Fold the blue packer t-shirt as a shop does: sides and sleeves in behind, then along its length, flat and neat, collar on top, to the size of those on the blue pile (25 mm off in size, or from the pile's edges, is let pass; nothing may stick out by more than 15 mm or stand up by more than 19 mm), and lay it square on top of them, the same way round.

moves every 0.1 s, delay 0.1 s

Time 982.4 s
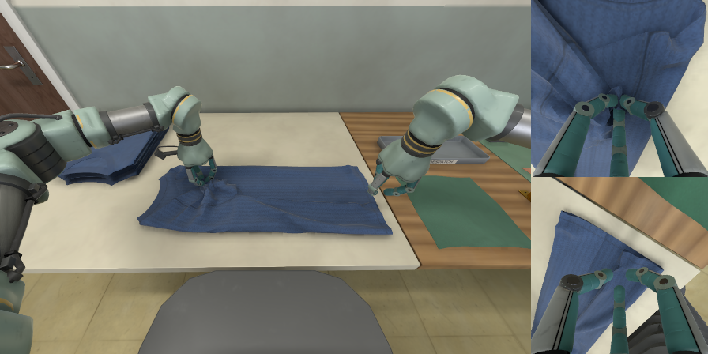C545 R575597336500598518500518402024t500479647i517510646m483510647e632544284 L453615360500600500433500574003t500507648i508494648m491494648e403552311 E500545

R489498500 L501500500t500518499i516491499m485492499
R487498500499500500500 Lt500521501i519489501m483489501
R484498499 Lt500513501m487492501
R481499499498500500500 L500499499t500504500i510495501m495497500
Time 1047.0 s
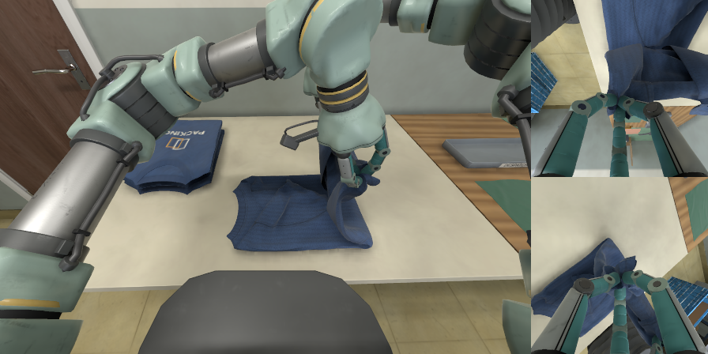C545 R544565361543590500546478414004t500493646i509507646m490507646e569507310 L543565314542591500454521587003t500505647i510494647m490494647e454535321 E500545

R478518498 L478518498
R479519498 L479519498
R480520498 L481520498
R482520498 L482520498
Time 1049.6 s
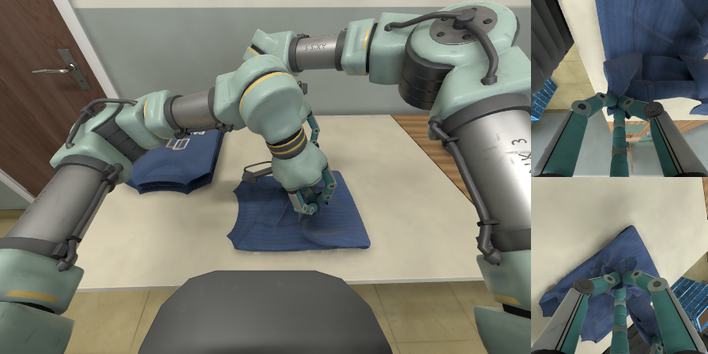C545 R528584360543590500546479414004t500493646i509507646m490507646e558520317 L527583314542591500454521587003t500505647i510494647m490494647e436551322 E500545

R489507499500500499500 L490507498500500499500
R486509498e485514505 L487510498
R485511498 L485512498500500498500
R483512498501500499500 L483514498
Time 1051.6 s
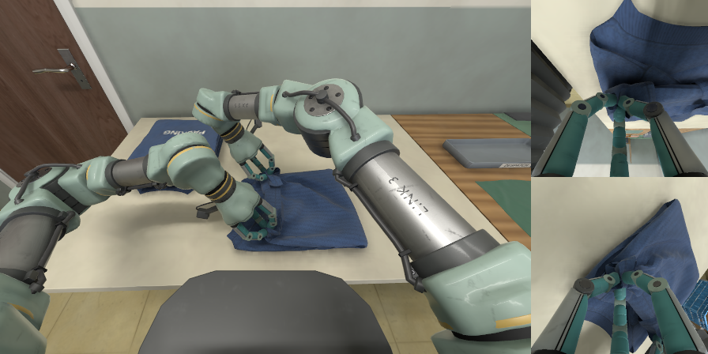C545 R502607360552586500544474414004t500493646i509507646m490507646e526541317 L502607313552585500457526586003t500505647i510494647m490494647e404575309 E500545

R495506499 L495505499500500499500
L497503499
hold
R501499498
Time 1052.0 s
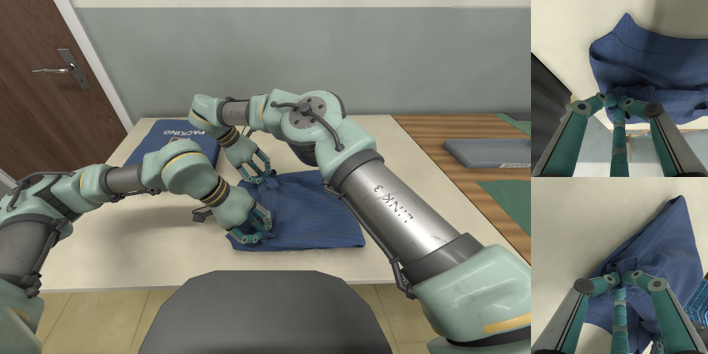C545 R500610360552585500543474414004t500493646i509507646m490507646e522544316 L499610313553585500457527586003t500505647i510494647m490494647e401577306 E500545

hold
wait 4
R502499498 L502499499
hold
hold
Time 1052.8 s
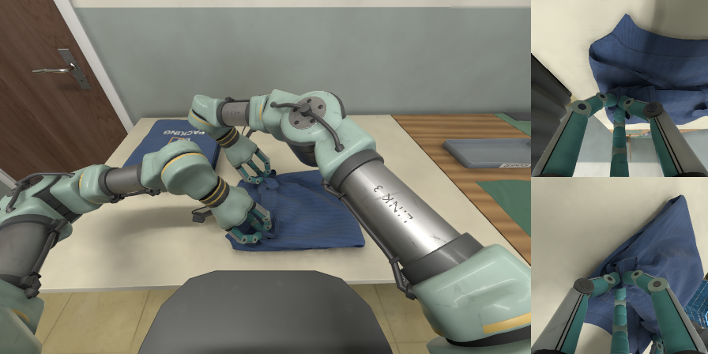C545 R500610360552585500543474414004t500493646i509507646m490507646e522544316 L499610313553585500457527586003t500505647i510494647m490494647e401577306 E500545

hold
R502498498500500499500
hold
hold
hold
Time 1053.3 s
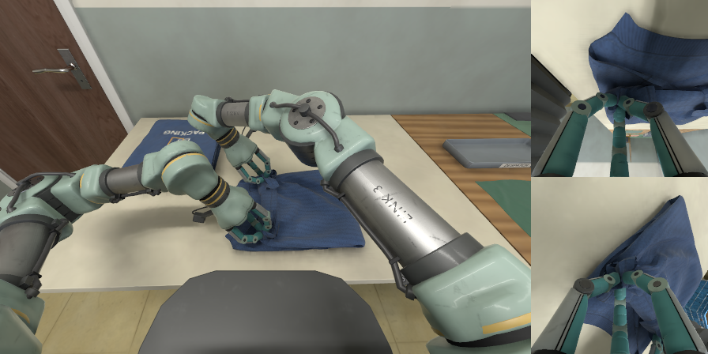C545 R500610360553585500543473414004t500493646i509507646m490507646e522544316 L499610313553585500457527586003t500505647i510494647m490494647e401577306 E500545

hold
R501498499500500501500t500522485i472483478m527483479 L501498499t500478485i471518477m529517477
Rt500507493i487491489m514491489 L501497499501500501500t500493493i485509489m514508489
R501497499500500502500t500487499i506502498m495502498 L501496499501500502500t500514499i505498498m494497498
R501497498t500481500i515507500m486507500 L500496499t500521500i514492500m486491500
R501496498500500502500t500479501i517510502m484509502 L500497499500500502500t500523501i516490501m484489501
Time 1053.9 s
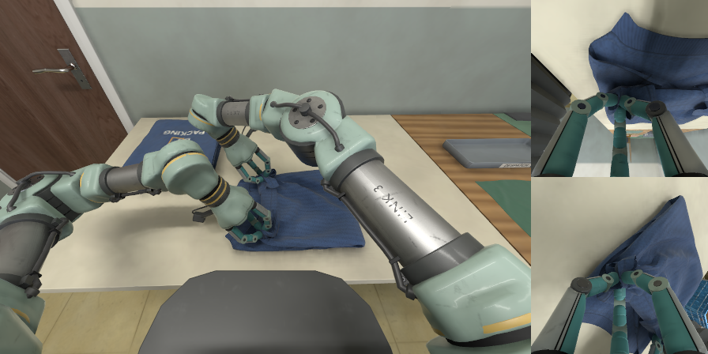C545 R500610360552585500543474414006t500490645i510505645m489506645e523543316 L499610313553585501457526587005t500508645i511495645m490496645e401576307 E500545

L500497499t500514501m487492502
R501496498500500502500t500495501i505503501m495503501 L500497499500500502500t500504501i505497501m495497501
Rt500501500m500501500 L501497499500500502500t500499500
R501496499500500502500t500502500i499500500m501499500 L501497499500500502500i499500500
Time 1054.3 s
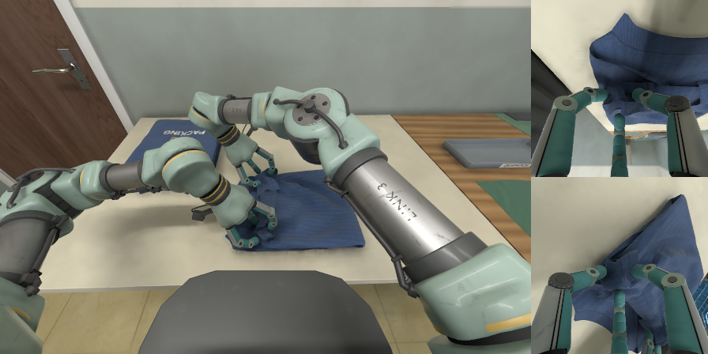C545 R499609360551586500544474414043t500470646i526514647m475515647e524543317 L499609313551586500457525587042t500530647i525486647m475486647e402575307 E500545

L501497499500500502500
R501496499501500502500i499500500 L500496499500500502500
R500496498 L500496498500500502500
R501496498500500502500 L500496498500500502500
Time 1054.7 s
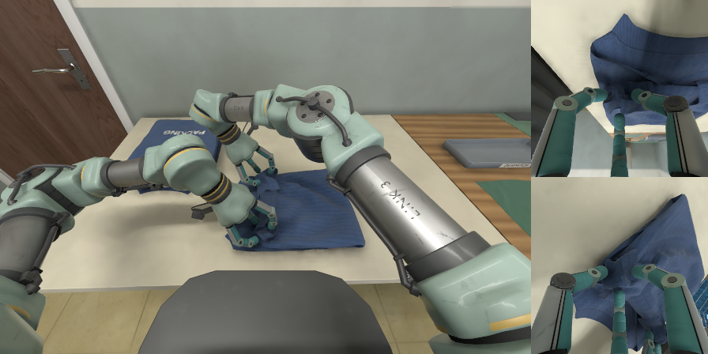C545 R499608360549587500544476414040t500472646i525514647m475514647e526541317 L499608313549587500456524587041t500528646i525486647m475486647e403573308 E500545

R501496498 L501497498500500502500
R502494498500500503500 L502494499500500503500
R502491498500500505500 L503491500500499505500
R505485498500500509500 L505485500501499509500
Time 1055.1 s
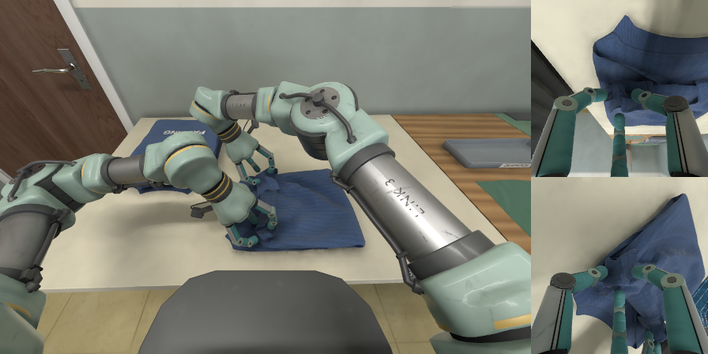C545 R499607360547588500545476414040t500472646i524514647m475514647e526541317 L499607313547588500455523586041t500528646i525486647m475486647e404572309 E500545

R507481498500500512500 L507482500501500512500
R509481499500500515500 L509481499500500514500
R509485498500500516500 L510484499500500515500
R510490498500500517500 L511490499500500517500
